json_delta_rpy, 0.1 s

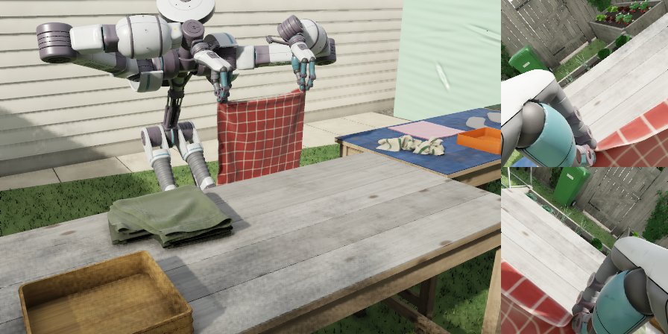R 646 -96 1101, 14 2 -99, 98 14 14, 0, tips 21 40 152, 29 55 152, 7 52 150. L 650 250 1107, 14 -1 -99, -99 10 -14, 0, tips 19 -41 153, 29 -54 152, 7 -56 153. Base. Camera 2004 -803 1383, -81 48 -33, 52 86 -2

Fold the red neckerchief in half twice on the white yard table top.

{"right": {"position": {"x": 8.2, "y": 0.3, "z": -8.2}}, "left": {"position": {"x": 8.8, "y": 0.4, "z": -7.2}}}
